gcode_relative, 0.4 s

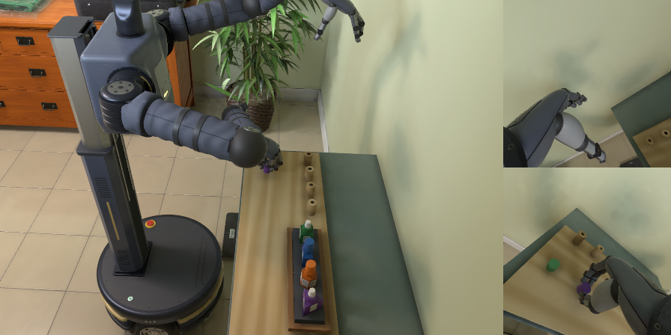R 435 -54 60, 0 -1 -100, 100 -6 0, 16, tips 15 32 124, 24 63 125, 6 64 125, -9 40 60, -21 40 54. L 625 77 450, 0 0 -100, -100 0 0, 96, tips 15 12 123, 21 -106 124, 4 -106 125, -13 -107 122, -28 -104 102. Base. Camera 399 -1105 985, -1 75 -66, 100 3 2

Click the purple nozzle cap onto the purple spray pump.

T1 G91 G1 X17.3 Y-86.5 Z28.2 A0.0 B0.1 C-1.8 S1.3
T1 M100 (thumb) -0.4 -2.4 1.1
T1 M100 (middle) 0.2 1.3 0.9
T1 M100 (ring) -0.4 1.2 -2.4
T1 M100 (little) -0.4 1.1 -1.3
